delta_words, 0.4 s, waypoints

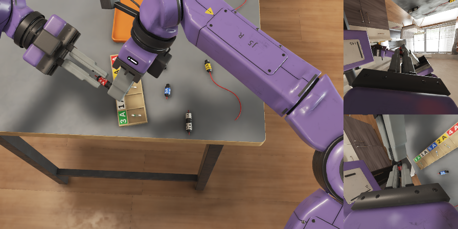R -94 611 286, -47 83 -32, 32 49 81, 11. L -133 604 305, 81 29 -50, 58 -28 77, 11. Camera 769, 0 93 36, 100 0 0

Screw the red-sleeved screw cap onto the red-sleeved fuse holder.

R down 3 away 3 tipnear 23 ccw 8 tipleft 14 close 11 L down 1 near 1 tipaway 52 cw 19 tipright 32 close 11
